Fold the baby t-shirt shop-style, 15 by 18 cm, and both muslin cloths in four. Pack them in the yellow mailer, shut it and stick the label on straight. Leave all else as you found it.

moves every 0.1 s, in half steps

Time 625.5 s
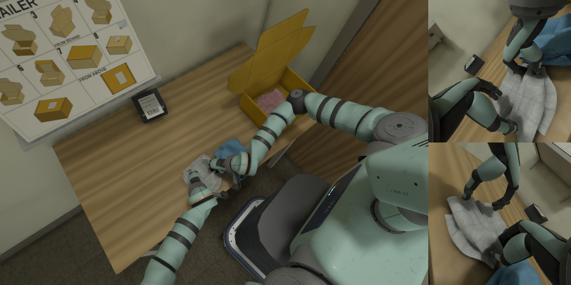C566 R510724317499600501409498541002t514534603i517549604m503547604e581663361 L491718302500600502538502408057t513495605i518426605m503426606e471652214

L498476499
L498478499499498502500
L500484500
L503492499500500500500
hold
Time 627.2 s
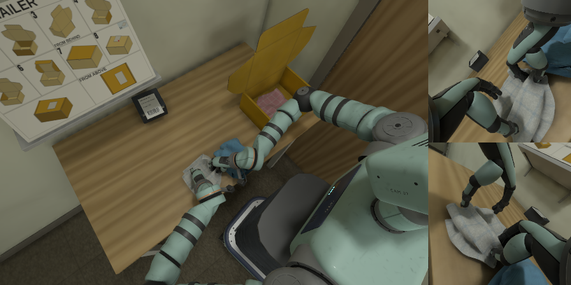C566 R510724317486599490408491538002t514534603i517549604m503547604e589664365 L495715303500600501549501413061t513498604i518424606m503424605e472656217

R504498501494498508500 L507514500500492500500
R503498499497500505500 L507518500
L507524500
L503526499
R503496499 L503522499e504510505
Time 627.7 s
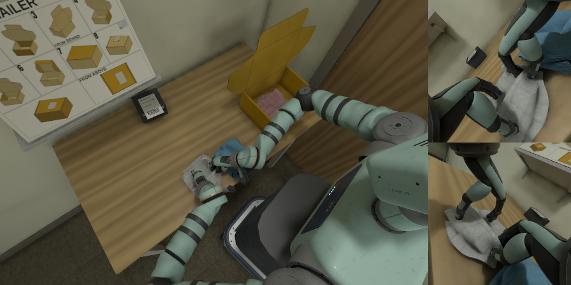C566 R510724317482597487408488537002t514534603i517549604m503547604e591664366 L496722303500600501552501415061t513498605i518424605m503424605e474660218

L503516499e502506504
Le503504502
L501500498
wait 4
L503498499
hold
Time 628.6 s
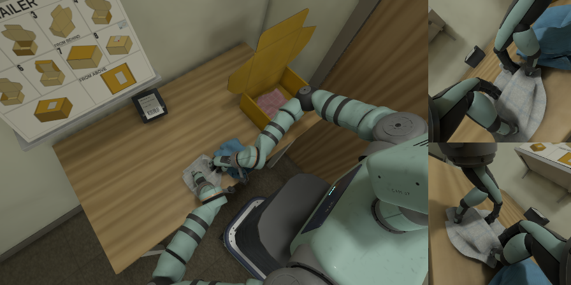C566 R510723317482597487408488537002t514534603i517549604m503547604e591664366 L496724303500600501552501415061t513498605i518424605m503424605e475661218

L503500499
L501500498
L501500498
hold
L503500499
hold
L501502498
hold
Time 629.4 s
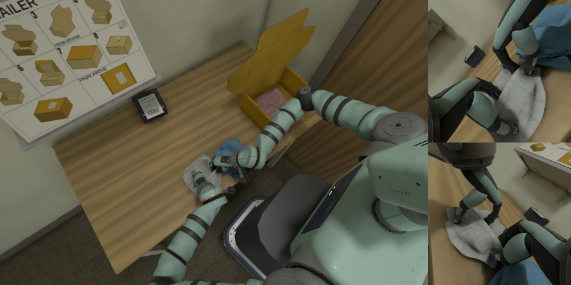C566 R510723317482597487408488537002t514534603i517549604m503547604e591664366 L496725303500600501552501415061t513498605i518424605m503423605e475662218

Lt500501500m501500500
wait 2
Lt500495500i500505500m500505500
L503500499
hold
Lt500495500i500505500m500505500
Lt500495500i500505500m500505500
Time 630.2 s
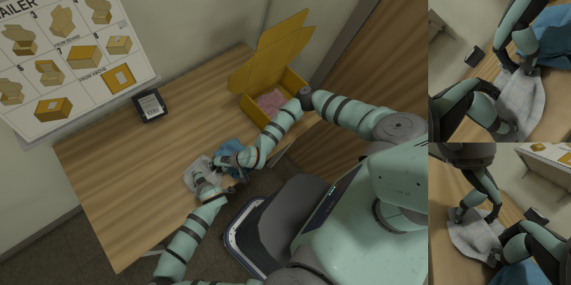C566 R510723317482597487408488537002t514534603i517549604m503547604e591664366 L496725303500600501552501415055t513495604i518429605m504427605e475662219

L501502498t500495500m500505500
Lt500495500i500505500m500505500
Lt500495500i500505500m500505500
Lt500495500i500505500m500505500
Lt500495500i500505500m500505500
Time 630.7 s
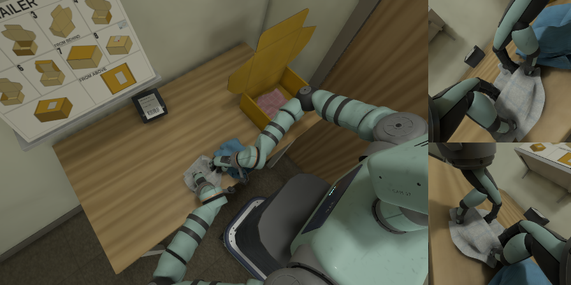C566 R510723317482597487408488537002t514534603i517549604m503547604e591664366 L496725303500600501552501415046t512492604i518435606m504433605e475662218

Lt500494500i500505500m500505500
Li500506500m500505500
Li500506500m500505500
Lt500495500i500506500m500505500
L501500498t500495500i500507499m500505500
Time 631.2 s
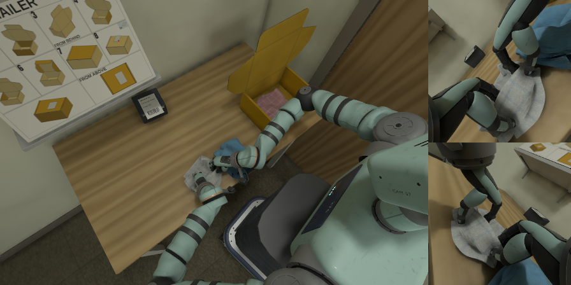C566 R510723317482597487408488537002t514534603i517549604m503547604e591664366 L496725303500600501552501415036t512489604i518442606m504439605e475662218

Lt500495500i500507499m500505500
L500502500t500495500i500507499m500505500
Lt501494500i500505500m500504500
Li500505500m500504500
Lt501494500i500505500m500504500
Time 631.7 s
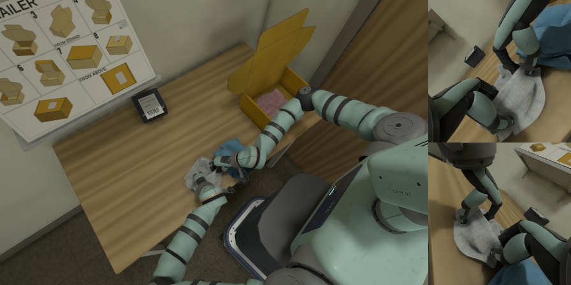C566 R510723317482597487408488537002t514534603i517549604m503547604e591664366 L496725303500600501552501415025t512485605i518448606m504446605e475662218

Lt500494500i500506500m500504501
Lt500493500i500507500m500504501
Lt500493500i500507499m500505500
Lt500492500i500509499m500506500
L502502497t500492500i499505499m500506500
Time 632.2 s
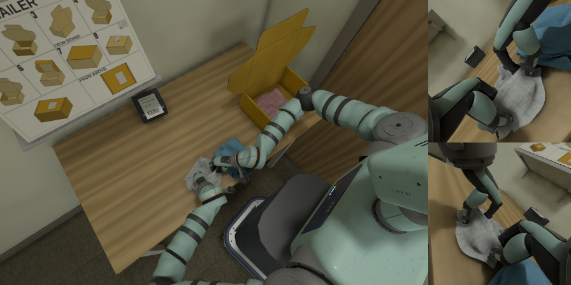C566 R510723317482597487408488537002t514534603i517549604m503548604e591664366 L496725303500600501552501415016t512481605i518453606m504451606e475662218

Lt501497499i499503499m500505500
Lm500506499
Lm500507499
hold
Lt500492499i500504499m500501499
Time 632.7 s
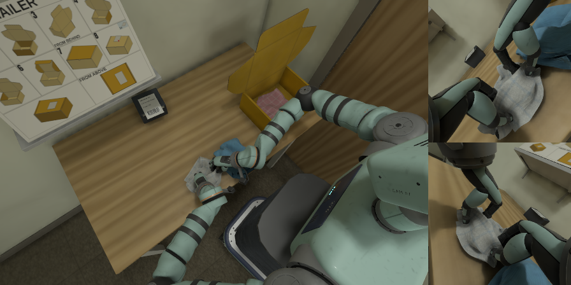C566 R510723317482597487408488537002t514534603i517549604m503548604e591664366 L496725303499600501552501415011t513481605i518456606m504458606e475662218

Lt501486497i499508497m500502497
Lt501480495i499512495m500504496
L503500499t501481495i499512495m500505497
hold
L501502498
Li498512495m501506498
Lt501482495
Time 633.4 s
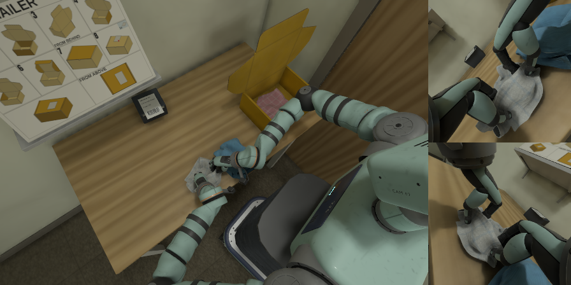C566 R510723317482597487408488537002t514534603i517549604m503548604e591664366 L496725303500600501552501415006t513476605i518457606m503459605e475662218

Li498513495
Lt502481494
Li501513495m500506497
L501502498
Lm500506497
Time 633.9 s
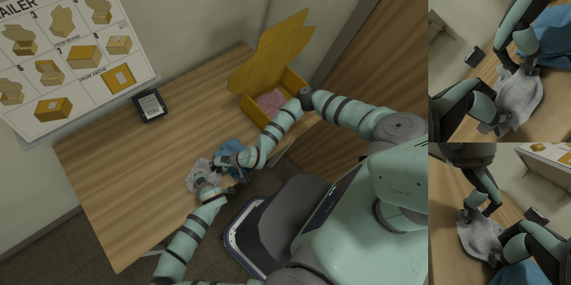C566 R510723317482597487408488537002t514534603i517549604m503548604e591664366 L496725303499600501552501415005t514477605i518459605m503460605e475662218

L503500499t500480493m501507497
Lt499479494
L503502499
hold
Lt499478493
Li496512494m500507497
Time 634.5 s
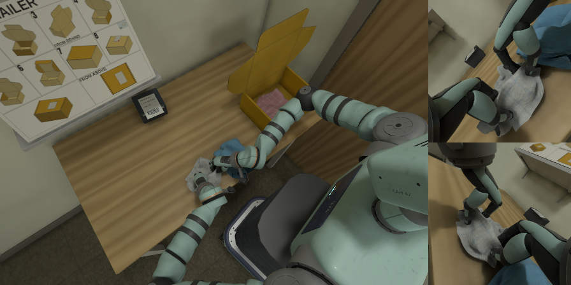C566 R510723317482597487408488537002t514534603i517549604m503548604e591664366 L496725303499600501552501415005t515477605i520459605m504461605e475662218

hold
L503500499
Li498513494
L503502499
hold
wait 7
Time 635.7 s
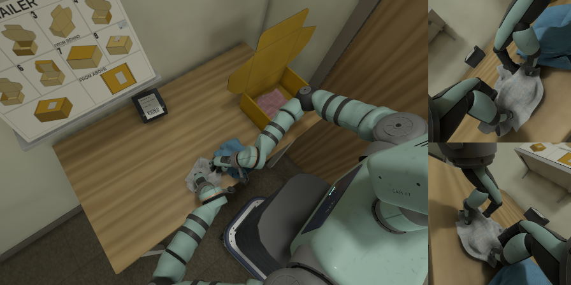C566 R510723317482597487408488537002t514534603i517549604m503548604e591664366 L496725303499600501552501415004t516477605i518459605m506461605e475662218

R501492498 L503492499
R500482500501500498500 L502482501
R502472501 L501470503
R502466501501502498500 L499460502
R500462500499504497500 L499456502499504502500
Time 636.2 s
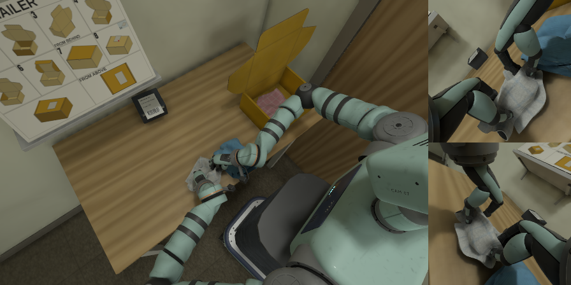C566 R510717318483598487408489538002t514534603i517549604m503548604e590662367 L495718304499600501552501414004t516477605i518459605m506461606e473659218

R500462500499504497500e487478508 L501456503499506502500
R499460502501504498500e487476508 L498458506500506500500
R498460503501506498500 L497458508500508500500
R499460504499508497500 L495458507498510499500
R499458504501508496500 L495458507498510499500
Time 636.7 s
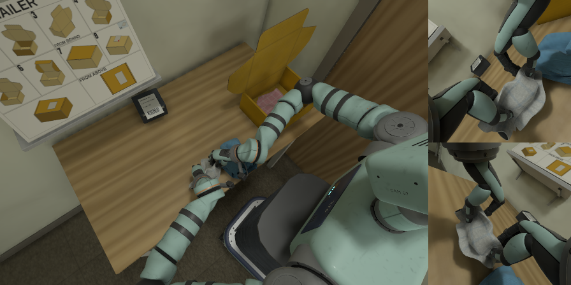C566 R509707319485598488410491544002t514534603i517549604m503548604e587657368 L494707305500600500545501411004t516477605i518459605m506461606e470651219

R498456503502506497500 L497458508500510500500
R497458505501506498500 L494458508500508500500
R497466505 L495466507498506499500
R501476503501504498500 L498476506498506499500e494476505
R502484501 L501486503
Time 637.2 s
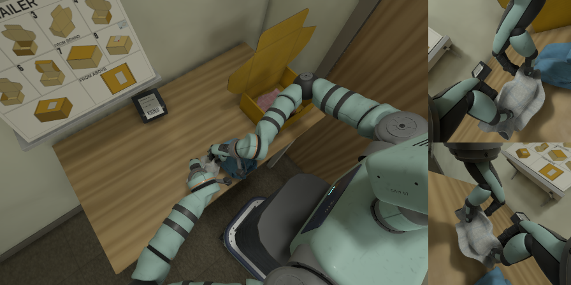C566 R508698320486599490412493547002t514534603i517549604m503548604e585652369 L492699307500600500539500408004t516477605i518459605m506461606e468644220

hold
hold
hold
hold
hold
